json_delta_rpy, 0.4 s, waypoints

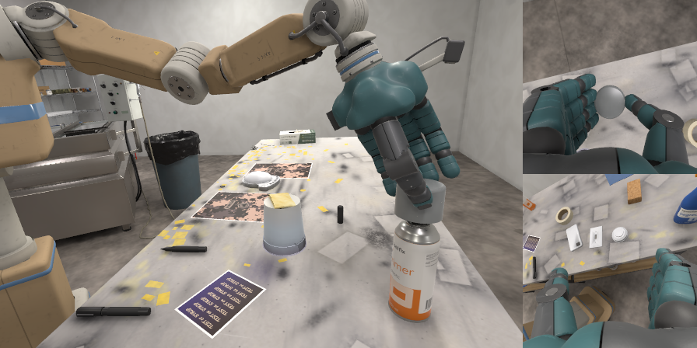R 648 -264 1159, 35 56 -75, 55 -77 -31, 156, tips 0 -96 181, 43 93 184, 14 93 184, -14 93 184, -43 93 184. L 691 658 1182, 39 24 -89, 53 -85 0, 50, tips 0 40 179, 43 -35 183, 14 -35 183, -14 -35 183, -43 -35 183. Camera 916 263 1345, -82 47 -32, 52 85 -8

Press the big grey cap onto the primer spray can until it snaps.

{"right": {"position": {"x": 1.0, "y": 0.4, "z": -0.3}, "rotation": {"roll": 0.0, "pitch": 0.1, "yaw": 0.0}}, "left": {"position": {"x": 1.0, "y": 0.1, "z": -20.3}, "rotation": {"roll": 0.2, "pitch": -0.1, "yaw": 0.1}, "grip": 0.23, "thumb": {"thumb_x": 0.0, "thumb_y": -27.5, "thumb_z": -8.1}, "index": {"index_x": 0.0, "index_y": 13.0, "index_z": -3.1}, "middle": {"middle_x": 0.0, "middle_y": 14.0, "middle_z": -3.1}, "ring": {"ring_x": 0.0, "ring_y": 14.0, "ring_z": -3.1}, "little": {"little_x": 0.0, "little_y": 13.0, "little_z": -3.1}}}
